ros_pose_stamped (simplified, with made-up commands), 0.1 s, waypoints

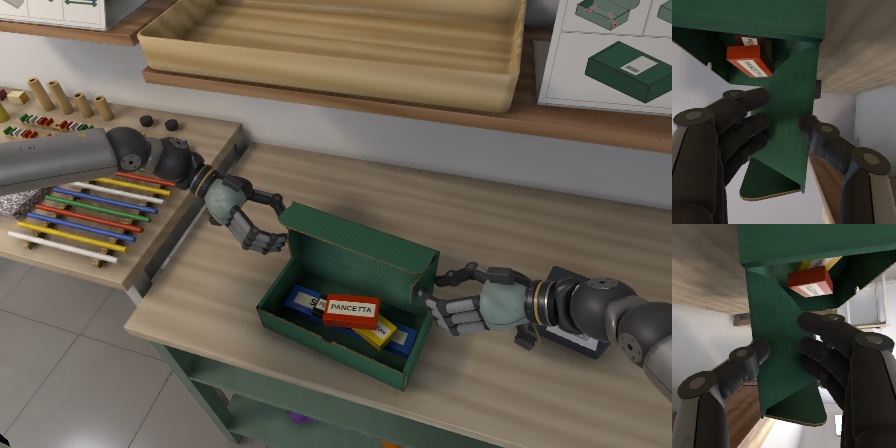R 583 -107 154, 6 87 -50, -100 7 0, 24, tips 0 -22 145, 23 20 147, 0 20 146, -23 23 147. L 583 190 155, 7 -87 -49, 100 8 1, 25, tips 0 22 145, 23 -21 147, 0 -20 147, -23 -22 147. Base. Camera 179 -173 763, 57 35 -75, 46 -88 -6
right_pose: {position: {x: 0.5826, y: -0.1071, z: 0.1542}, orientation: {x: -0.588, y: 0.634, z: 0.341, w: 0.367}}
right_gripper: {position: 0.0241}
right_thumb: {thumb_x: 0.0000, thumb_y: -0.0215, thumb_z: 0.1447}
right_index: {index_x: 0.0230, index_y: 0.0203, index_z: 0.1467}
right_middle: {middle_x: 0.0000, middle_y: 0.0203, middle_z: 0.1464}
right_ring: {ring_x: -0.0230, ring_y: 0.0226, ring_z: 0.1472}
left_pose: {position: {x: 0.5834, y: 0.1902, z: 0.1547}, orientation: {x: 0.587, y: 0.634, z: -0.339, w: 0.372}}
left_gripper: {position: 0.0248}
left_thumb: {thumb_x: 0.0000, thumb_y: 0.0221, thumb_z: 0.1448}
left_index: {index_x: 0.0230, index_y: -0.0205, index_z: 0.1467}
left_middle: {middle_x: 0.0000, middle_y: -0.0204, middle_z: 0.1469}
left_ring: {ring_x: -0.0230, ring_y: -0.0220, ring_z: 0.1470}
base: {forward: 0.0000, left: 0.0000, turn_left: 0.000}

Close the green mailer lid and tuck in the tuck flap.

right_pose: {position: {x: 0.5853, y: -0.1119, z: 0.1534}, orientation: {x: -0.588, y: 0.634, z: 0.341, w: 0.368}}
right_gripper: {position: 0.0454}
right_thumb: {thumb_x: 0.0000, thumb_y: -0.0365, thumb_z: 0.1447}
right_index: {index_x: 0.0230, index_y: 0.0303, index_z: 0.1467}
right_middle: {middle_x: 0.0000, middle_y: 0.0303, middle_z: 0.1464}
right_ring: {ring_x: -0.0230, ring_y: 0.0356, ring_z: 0.1462}
left_pose: {position: {x: 0.5858, y: 0.1945, z: 0.1547}, orientation: {x: 0.588, y: 0.633, z: -0.340, w: 0.372}}
left_gripper: {position: 0.0454}
left_thumb: {thumb_x: 0.0000, thumb_y: 0.0361, thumb_z: 0.1448}
left_index: {index_x: 0.0230, index_y: -0.0295, index_z: 0.1468}
left_middle: {middle_x: 0.0000, middle_y: -0.0304, middle_z: 0.1469}
left_ring: {ring_x: -0.0230, ring_y: -0.0350, ring_z: 0.1470}
base: {forward: 0.0007, left: -0.0003, turn_left: 0.000}
